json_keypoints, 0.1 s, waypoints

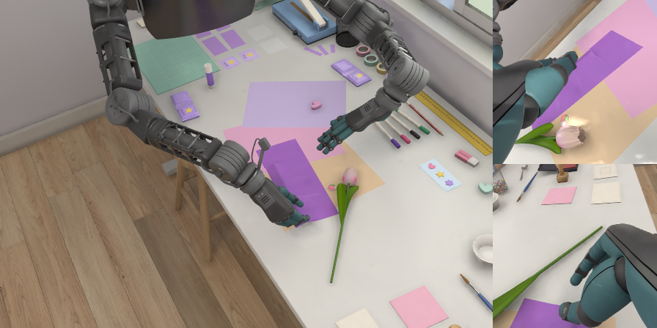R 704 49 799, -13 65 -75, 99 2 -15, 13, tips 15 27 125, 15 66 125, 6 43 74, -10 40 66. L 571 256 827, 2 -3 -100, 11 99 -3, 30, tips 55 -104 74, 27 -145 95, 5 -153 102, -17 -145 97. Base. Camera 1622 -254 1953, -69 14 -71, 30 95 -11
{"right": {"points": [720.0, -29.0, 889.4, 687.9, 48.2, 801.7, 720.9, 48.9, 796.6], "thumb": [15.0, 26.5, 124.5], "index": [15.3, 66.5, 125.2], "middle": [6.2, 43.4, 74.4], "ring": [-10.1, 40.1, 65.7]}, "left": {"points": [568.7, 260.0, 946.6, 573.6, 281.0, 825.9, 568.2, 230.9, 827.5], "thumb": [55.1, -103.8, 74.1], "index": [26.8, -145.1, 95.3], "middle": [4.8, -153.3, 101.6], "ring": [-17.3, -145.1, 97.3]}, "base": [0.0, 0.0, 0.000]}

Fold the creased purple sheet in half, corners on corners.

{"right": {"points": [711.9, -14.4, 859.6, 681.0, 62.1, 770.8, 713.9, 62.6, 766.1], "thumb": [14.7, 26.4, 124.6], "index": [15.2, 66.2, 125.0], "middle": [6.1, 43.3, 74.4], "ring": [-10.1, 40.1, 65.6]}, "left": {"points": [568.9, 261.0, 946.6, 573.2, 282.0, 825.8, 568.4, 231.8, 827.5], "thumb": [55.2, -103.8, 74.0], "index": [26.8, -145.4, 95.2], "middle": [4.8, -153.4, 101.5], "ring": [-17.4, -145.2, 97.2]}, "base": [-0.1, 0.3, 0.000]}
